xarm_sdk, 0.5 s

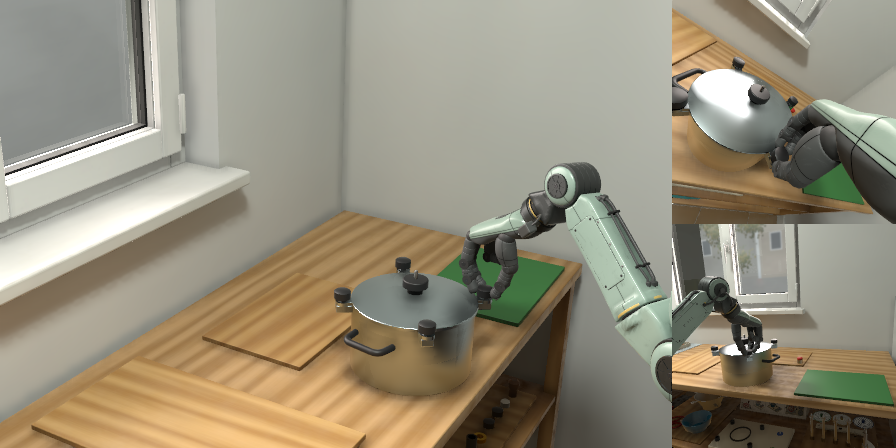R 471 -35 938, 5 0 -100, 100 3 5, 20, tips 19 37 148, 31 76 150, 8 76 149, -13 48 76. Base. Camera -448 1210 1662, 67 -64 -37, -68 -73 2
arm.set_servo_cartesian([470.7, -35.3, 938.3, 177.2, 0.0, 91.8])
arm.set_gripper_position(149)
arm.move_thumb(18.5, 36.8, 147.8)
arm.move_index(30.7, 76.1, 149.6)
arm.move_middle(7.9, 75.9, 149.0)
arm.move_ring(-13.3, 48.5, 76.3)
base.move(0.0, 0.0, 0.0)

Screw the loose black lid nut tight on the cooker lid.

arm.set_servo_cartesian([470.7, -35.0, 938.2, 177.0, 0.0, 70.3])
arm.set_gripper_position(27)
arm.move_thumb(25.8, 76.9, 130.7)
arm.move_index(27.3, 55.1, 142.4)
arm.move_middle(6.6, 56.3, 140.1)
arm.move_ring(-13.3, 49.5, 70.6)
base.move(0.1, 0.0, 0.0)
